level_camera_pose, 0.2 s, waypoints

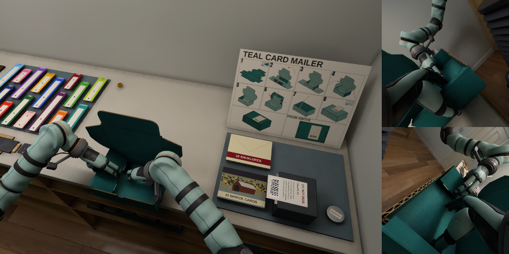R -175 764 360, 0 100 10, -94 -3 33, 81, tips 13 -9 102, 18 90 104, 3 90 106. L -297 737 385, 13 99 -3, -96 14 26, 56, tips 13 -6 105, 18 -74 105, 3 -75 105. Base. Camera 1617, -2 79 62, 100 2 0
R456691340500600510406497533081t500500500i500500500m500500500 L426684346513599497404514526056t500500500i500500500m500500500 B500500500

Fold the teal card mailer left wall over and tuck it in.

R456693340501600509406498533072t502504500m500497501 L426686347510599497404510526053t500497500
